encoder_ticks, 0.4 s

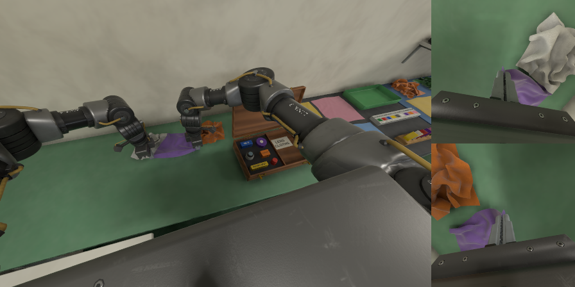R joints 81 3 -105 73 -72 -4 71, 536 -49 83, 0 0 -100, -100 0 0, 2. L joints 85 21 -108 86 -69 -4 65, 542 177 98, 0 0 -100, 100 -1 0, 2. Torso joints 825. Base. Camera 119 -20 709, 54 -17 -83, -29 -96 0
2968,2084,850,2881,1227,1999,2852,2,3013,2284,815,3027,1259,2008,2785,2,825,0,0,2048

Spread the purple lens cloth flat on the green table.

3094,2078,785,2922,1252,2128,2909,0,3114,2277,786,3050,1246,2095,2813,0,825,0,0,2048
